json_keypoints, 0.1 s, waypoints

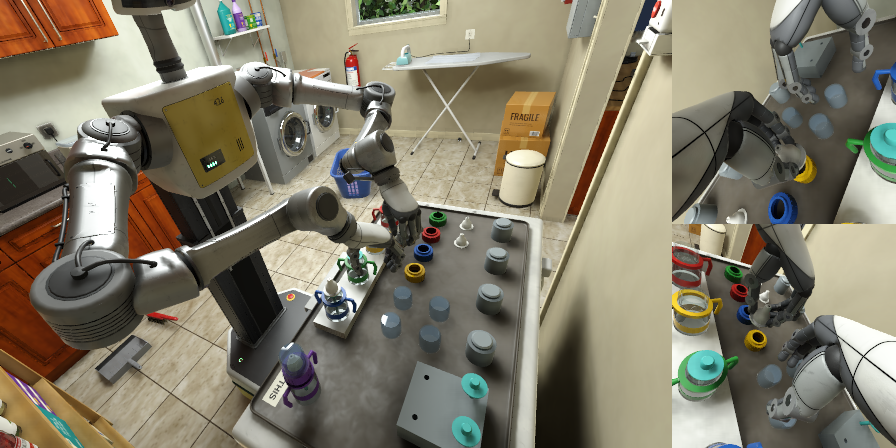R 597 -66 150, -2 -1 -100, 69 72 -2, 55, tips 13 15 134, 25 86 135, 6 86 135, -11 87 132. L 614 54 139, 1 0 -100, -84 55 -1, 21, tips 15 -31 135, 25 -69 136, 6 -68 135, -11 -62 132. Base. Camera 841 -505 658, -48 64 -60, 85 49 -16
{"right": {"points": [599.4, -65.5, 270.4, 570.8, -93.3, 151.2, 622.8, -39.4, 149.7], "thumb": [12.7, 15.2, 134.3], "index": [25.1, 86.4, 135.4], "middle": [6.5, 86.2, 135.2], "ring": [-11.0, 87.2, 131.7]}, "left": {"points": [612.9, 54.6, 259.4, 596.7, 65.8, 139.3, 631.0, 43.2, 139.5], "thumb": [15.3, -31.0, 134.6], "index": [25.3, -68.9, 136.2], "middle": [6.2, -67.9, 135.1], "ring": [-10.9, -62.2, 131.7]}, "base": [0.0, 0.0, 0.000]}

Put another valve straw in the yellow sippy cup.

{"right": {"points": [683.5, -116.1, 263.6, 651.4, -135.6, 144.1, 712.9, -98.2, 143.2], "thumb": [13.2, 16.3, 133.7], "index": [25.1, 85.3, 135.4], "middle": [6.5, 85.0, 135.2], "ring": [-11.0, 86.1, 131.7]}, "left": {"points": [537.0, -4.8, 273.5, 528.7, 4.9, 153.5, 545.7, -15.0, 153.6], "thumb": [15.3, -37.2, 132.7], "index": [24.5, -63.1, 134.8], "middle": [6.2, -67.6, 134.8], "ring": [-10.9, -63.0, 131.7]}, "base": [0.2, -0.6, 0.001]}
